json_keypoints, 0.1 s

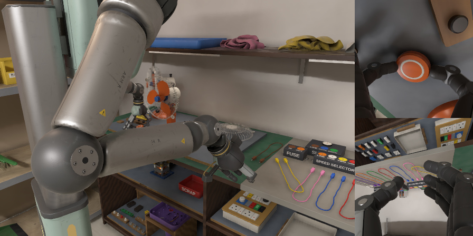R 350 -279 947, 64 0 -77, 0 100 0, 29, tips 0 -24 145, 23 23 147, 0 22 147, -23 23 147. L 464 641 801, -1 1 -100, 96 -26 -1, 41, tips 0 29 128, 23 -91 138, 0 -29 132, -23 -90 139. Base. Camera -213 -765 1369, 53 79 -31, 82 -57 -2
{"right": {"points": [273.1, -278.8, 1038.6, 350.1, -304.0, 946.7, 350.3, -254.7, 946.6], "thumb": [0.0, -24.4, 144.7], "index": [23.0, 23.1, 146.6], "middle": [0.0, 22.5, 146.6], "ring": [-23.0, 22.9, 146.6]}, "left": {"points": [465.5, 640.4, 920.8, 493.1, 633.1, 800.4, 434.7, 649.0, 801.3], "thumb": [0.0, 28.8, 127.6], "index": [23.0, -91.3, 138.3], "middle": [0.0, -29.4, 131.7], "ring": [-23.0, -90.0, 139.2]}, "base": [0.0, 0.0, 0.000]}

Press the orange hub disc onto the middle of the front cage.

{"right": {"points": [273.9, -278.4, 1038.6, 350.8, -303.8, 946.6, 351.0, -254.0, 946.5], "thumb": [0.0, -24.5, 144.6], "middle": [0.0, 22.0, 146.5], "ring": [-23.0, 23.1, 146.0]}, "left": {"points": [466.5, 640.1, 917.7, 488.1, 633.9, 797.6, 444.0, 645.9, 797.7], "thumb": [0.0, 25.8, 126.6], "index": [23.0, -92.8, 137.9], "middle": [0.0, -21.4, 128.7], "ring": [-23.0, -91.6, 138.8]}, "base": [-0.1, -0.1, 0.000]}
